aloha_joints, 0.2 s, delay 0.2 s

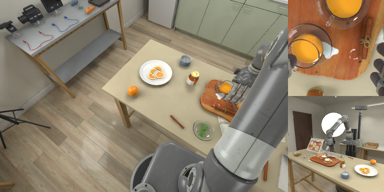R joints -4 38 -16 94 -4 60 144, 641 -78 146, -1 0 -100, -100 -6 1, 138, tips 0 -82 176, 30 79 178, 0 80 178, -30 80 178. Torso joints 895. Base. Head 28 60. Camera 0 188 827, 45 24 -86, 47 -88 0
[-0.075, 0.658, -0.281, 1.633, -0.066, 1.040, 2.514, 0.91, 0.000, -0.082, 0.176, 0.030, 0.079, 0.178, 0.000, 0.080, 0.178, -0.030, 0.080, 0.178, 0.895, 0.000, 0.000, 0.000, 0.486, 1.041]

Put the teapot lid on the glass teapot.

[0.021, 0.444, -0.282, 1.995, -0.055, 0.869, 2.418, 0.91, 0.000, -0.083, 0.176, 0.030, 0.079, 0.178, 0.000, 0.080, 0.178, -0.030, 0.080, 0.178, 0.894, 0.000, 0.000, 0.001, 0.483, 1.040]
